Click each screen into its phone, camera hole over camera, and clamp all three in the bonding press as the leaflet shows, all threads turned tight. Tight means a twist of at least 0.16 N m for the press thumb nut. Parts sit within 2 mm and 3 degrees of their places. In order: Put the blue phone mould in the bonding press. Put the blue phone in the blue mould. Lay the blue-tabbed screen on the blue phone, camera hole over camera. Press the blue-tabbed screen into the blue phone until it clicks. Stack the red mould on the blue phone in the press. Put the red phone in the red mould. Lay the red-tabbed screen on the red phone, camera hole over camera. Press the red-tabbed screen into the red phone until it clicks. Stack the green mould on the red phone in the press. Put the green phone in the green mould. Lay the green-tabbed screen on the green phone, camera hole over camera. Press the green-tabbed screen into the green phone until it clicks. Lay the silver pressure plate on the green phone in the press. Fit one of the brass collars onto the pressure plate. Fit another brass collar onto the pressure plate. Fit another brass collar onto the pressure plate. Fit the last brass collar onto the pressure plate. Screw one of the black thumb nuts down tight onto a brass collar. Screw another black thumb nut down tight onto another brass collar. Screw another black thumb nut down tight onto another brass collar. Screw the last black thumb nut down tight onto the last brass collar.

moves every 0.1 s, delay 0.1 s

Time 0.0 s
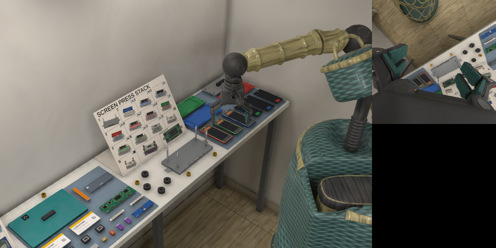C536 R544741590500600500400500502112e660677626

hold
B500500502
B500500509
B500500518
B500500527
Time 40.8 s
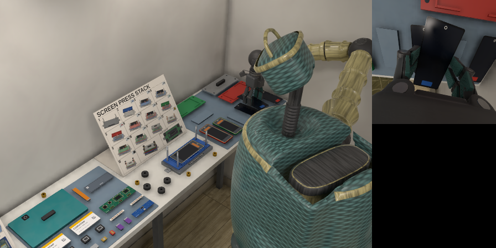C536 R588807727500600501578499562069e689711671

R464488460500517500500
R464488460499517501500
R463488461499517501500
R464488460500517500500
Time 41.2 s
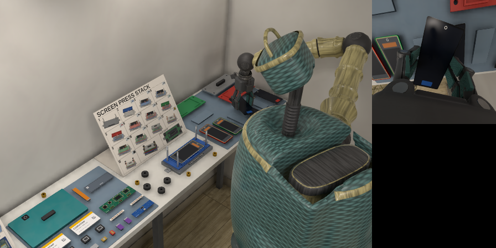C536 R571801708500600501593500537069e680704674

R464488460500517500500
R464488460499517500500e472486506
R464488460499517500500
R464489461500517500500
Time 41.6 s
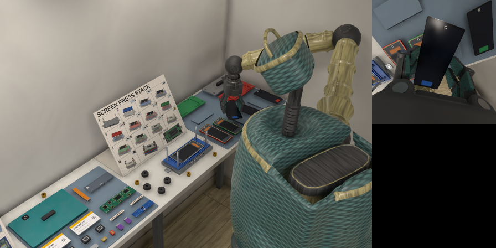C536 R555797690501600501599499511069e667697677

R463488461500516501500
R464488460499516501500
R465488460499517500500
R464488461499517500500e461483500
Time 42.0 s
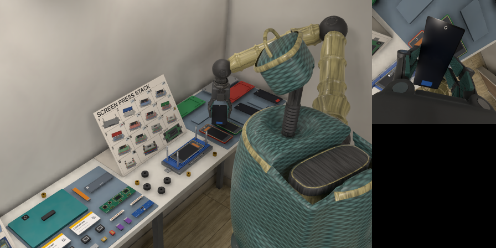C536 R540792673501600500599499486069e651688678

R464488461500517500500e460484499
R464489460500517501500
R464488460500517501500
R465489461499517500500
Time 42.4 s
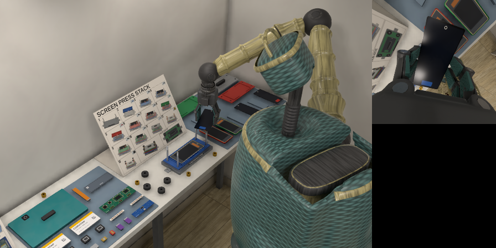C536 R524787656500600500592500461069e632679676

R465490462499517500500
R465494463500516501500e457486490
R471504468500513501500
R478515475500510501500
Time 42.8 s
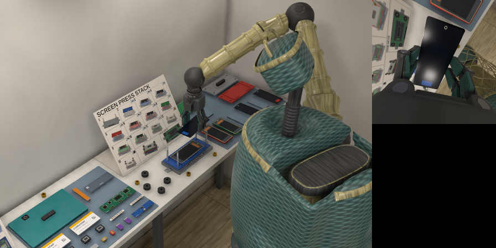C536 R511784642500600500582500442069e617674673

R487525485499507501500
R493532493499504500500
R498535497
R500535499
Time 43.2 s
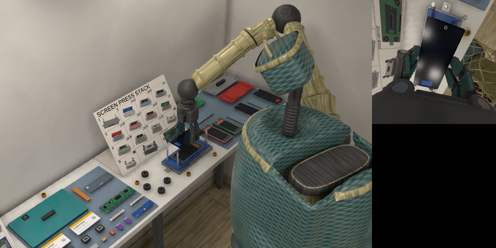C536 R506798636501600499576499435069e602677672

R500532499
R500528500e489515505
R500519500e493512504
R500510500e497506502
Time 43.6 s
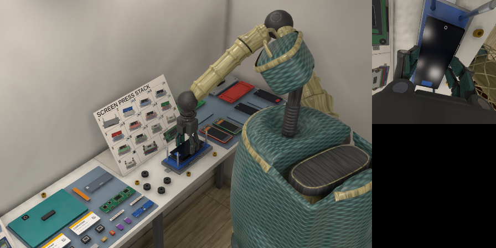C536 R506809635500600499576499435069e598682674

R501504500e498502500
hold
hold
hold
hold
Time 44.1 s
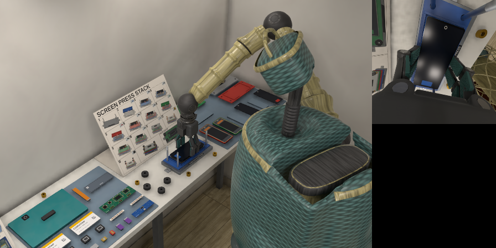C536 R506811636500600499576499435069e597684674

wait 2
R499502500
R499504500
R500505500
R500504500
hold
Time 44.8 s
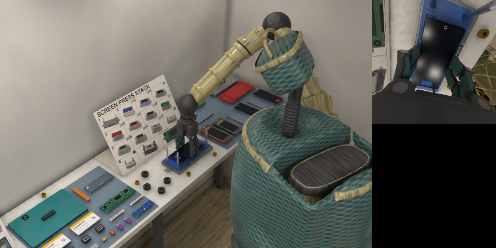C536 R506813636500600499576499435069e596685675

hold
hold
R500500500500500500510
R500500500500500500506
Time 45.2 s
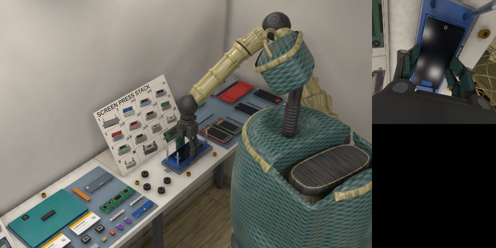C536 R506813636500600499576499435070e596685675

hold
hold
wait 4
R500497499
R499495499
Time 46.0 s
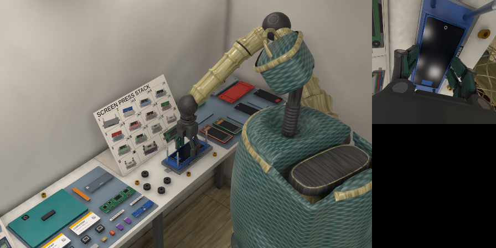C536 R506813636500600499576499435076e596685675

R499495499
R500497500
hold
hold
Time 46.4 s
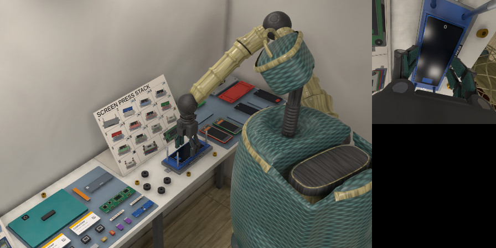C536 R506811636500600499576499435076e596684674

R500500499500500500472
hold
hold
hold
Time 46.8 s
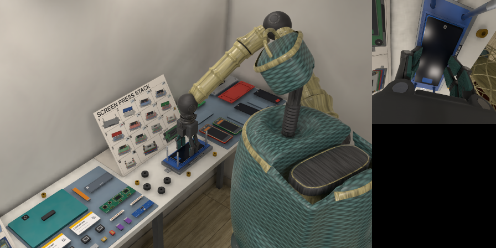C536 R506811635500600499576499435051e596684674

hold
R500502500
R500504500
R500505500
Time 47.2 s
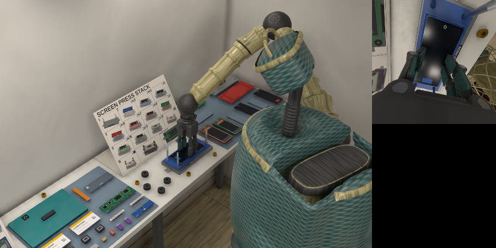C536 R506812635500600499576499435048e596684674

R500506500
R500508500500500500500
R500509500
R500509500
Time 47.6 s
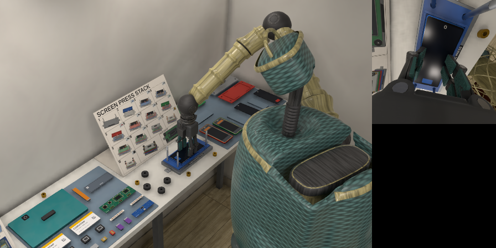C536 R506812636500600500576500435048e596684674

hold
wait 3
R500502500
R500493500500500500505
R500476500
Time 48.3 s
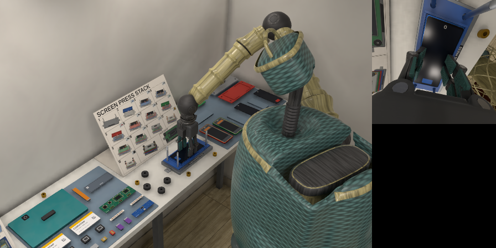C536 R506812636500600500576500435048e596684674

R500459500e519482496
R503453505
R507457513500500500540
R513470525499500500540
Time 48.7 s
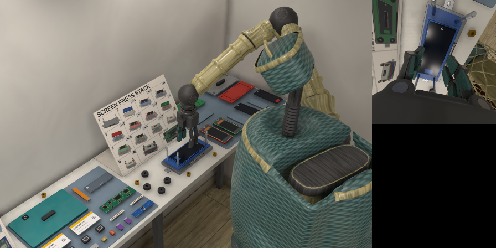C536 R507795637499600500576501435057e607675672

R518483535499500499533
R523496543500500499500
R525504548e537513510
R526507549
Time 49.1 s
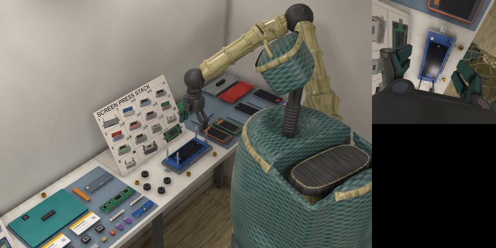C536 R515789653500600499576500435098e623678675

R526507549
R525506549
R525507548
R526507549
